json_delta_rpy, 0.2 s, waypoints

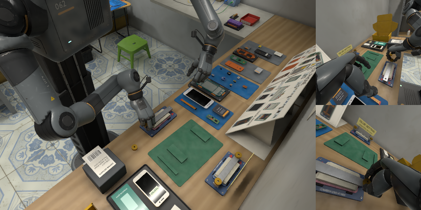R 348 30 56, 2 -1 -100, 90 -42 3, 17, tips 17 30 123, 25 64 124, 6 64 124, -14 43 56. L 429 264 187, -37 -28 -88, -61 79 0, 38, tips 17 -9 124, 27 -83 125, 6 -44 75, -13 -40 67. Base. Camera 682 -430 819, -35 57 -75, 84 54 2

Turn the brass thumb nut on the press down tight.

{"right": {"position": {"x": 2.1, "y": 0.1, "z": -0.1}, "rotation": {"roll": -0.2, "pitch": -0.1, "yaw": 0.3}, "grip": 0.04, "thumb": {"thumb_x": 0.5, "thumb_y": 3.9, "thumb_z": -1.0}, "index": {"index_x": 0.0, "index_y": -1.4, "index_z": -0.4}, "middle": {"middle_x": 0.0, "middle_y": -1.0, "middle_z": -0.5}, "ring": {"ring_x": 0.1, "ring_y": 0.0, "ring_z": -0.1}}, "left": {"position": {"x": 0.4, "y": 0.1, "z": 0.1}, "thumb": {"thumb_x": 0.1, "thumb_y": 0.2, "thumb_z": 0.0}, "index": {"index_x": -0.5, "index_y": -0.2, "index_z": 0.0}, "middle": {"middle_x": 0.0, "middle_y": -0.4, "middle_z": -0.3}, "ring": {"ring_x": 0.0, "ring_y": 0.0, "ring_z": 0.1}}, "base": {"forward": 0.0, "left": -0.1, "turn_left": 0.0}}
